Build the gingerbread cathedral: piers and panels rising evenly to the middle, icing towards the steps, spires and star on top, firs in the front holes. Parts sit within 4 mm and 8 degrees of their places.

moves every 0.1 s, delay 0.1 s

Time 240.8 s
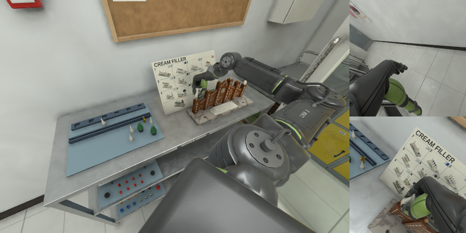C546 R527605389489599491432499574006t515531624i515560626m507545563r490543556l478542551e594562317 L377579170500600500599500490096t515512623i521394624m504394625r487393622l472396602e427587122 E448546

hold
hold
R500502499
R501503498500500501500
hold
hold
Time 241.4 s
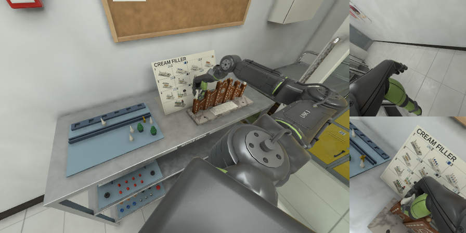C546 R528606389488599491432498574006t515531624i515560626m507545563r490543556l478542551e595562316 L377579170500600500599500490096t515512623i521394624m504394625r487393622l472396602e427587122 E448546

hold
R499501500
R498502501500500499500
R498504502
R499507502
R500507501
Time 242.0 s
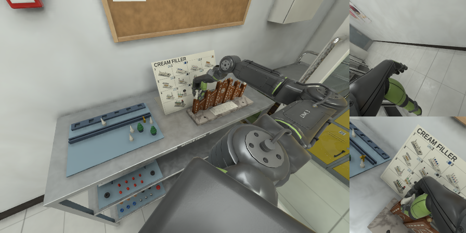C546 R527607389489599491432499574006t515531624i515560626m507545563r490543556l478542551e594562317 L377579170500600500599500490096t515512623i521394624m504394625r487393622l472396602e427587122 E448546

R500506500
R500506500
R500505500
R500504500
hold
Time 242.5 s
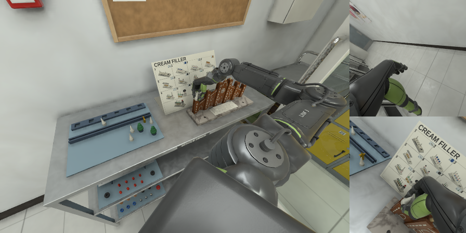C546 R527610389489599491432499574006t515531624i515560626m507545563r490543556l478542551e595562317 L377579170500600500599500490096t515512623i521394624m504394625r487393622l472396602e427587122 E448546

hold
hold
Rt500504499i501495499
Rt500500499i500499500
Rt500498500i500502500
Rt500496500i499504499
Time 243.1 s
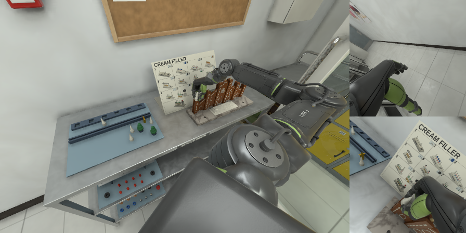C546 R528610389488599491432499574009t515529624i515561626m507545563r490543556l478542551e595562317 L377579170500600500599500490096t515512623i521394624m504394625r487393622l472396602e427587122 E448546

Rt500490500i499512499m500500502r500499502l500499501
Rt500492500m500497504r500497503l501498505
Rt500497500i500506500m500499507r500498506l500499503
Rm500500506r500499504l501498505
Rm500501506l500500503
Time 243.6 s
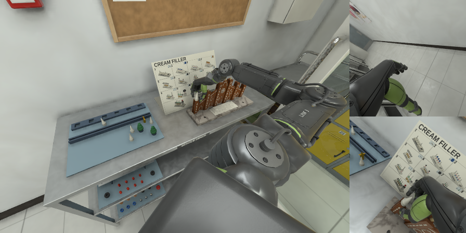C546 R528610389488599491432499574021t515522624i515572625m507543569r490540561l478540555e595562317 L377579170500600500599500490096t515512623i521394624m504394625r487393622l472396602e427587122 E448546

Rm500500502r500500502l500500502
Rm500500502r500500502l500500502
Rm500500502r500500502
Rr500500502
R499496500r500500502l501500501
R498487499r500500502
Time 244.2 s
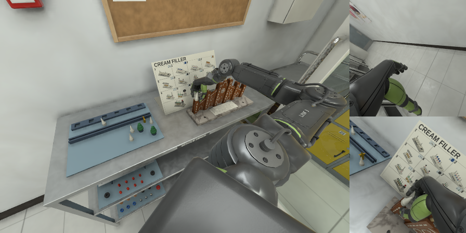C546 R527609389488599491432499574020t515522624i515572625m507543574r490540565l478540559e595562317 L377579170500600500599500490096t515512623i521394624m504394625r487393622l472396602e427587122 E448546

R490485496l501499501
R478490493e496500506
R465498490e492499512
R455507487
R451513484
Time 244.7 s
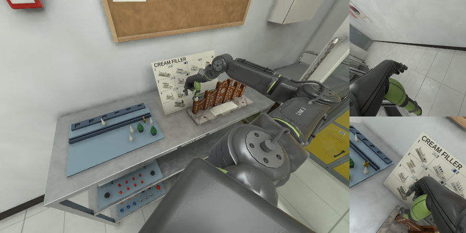C546 R513606385489599491432499574020t515522624i515572625m507543574r490540566l479539560e591561321 L377579170500600500599500490096t515512623i521394624m504394625r487393622l472396602e427587122 E448546

R450513484499501500500
R450514485
R450513485500501500500
R450513485500501500500
R449514485
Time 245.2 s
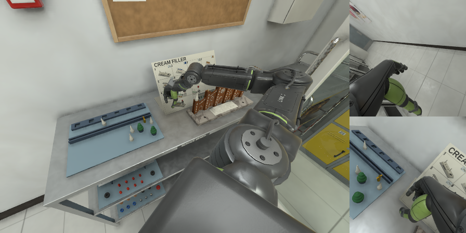C546 R486612376489599491433500575020t515522624i515572625m507543574r490540566l479539560e578557335 L377579170500600500599500490096t515512623i521394624m504394625r487393622l472396602e427587122 E448546

R452515486500501500500
R457517487
R468518490500501501500
R481518494e480499511
R492513498e489499506
